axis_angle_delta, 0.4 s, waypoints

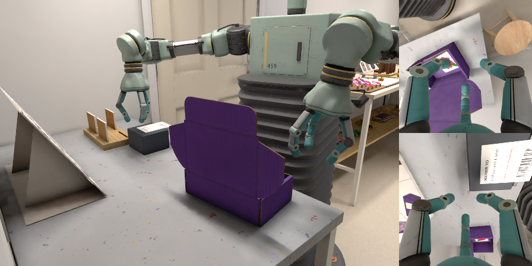R 480 -350 142, 9 8 -99, -66 75 0, 49, tips 0 -32 147, 28 16 147, -28 16 147. L 492 237 163, 7 -18 -98, 4 98 -17, 64, tips 0 40 147, 35 -20 147, -35 -20 147. Base. Camera 1099 414 416, -74 -59 -33, -62 79 -3

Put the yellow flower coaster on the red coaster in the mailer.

right position: 0.2 -16.5 1.4; rotation: -0.18 0.12 0.98 26.5; gripper: 4.9; thumb: 0.0 0.0 0.0; index: 0.0 0.0 0.0; middle: 0.0 0.0 0.0
left position: 0.0 0.0 0.0; gripper: 6.4; thumb: 0.0 0.0 0.0; index: 0.0 0.0 0.0; middle: -0.1 0.0 0.0
base: 0.0 0.0 0.0
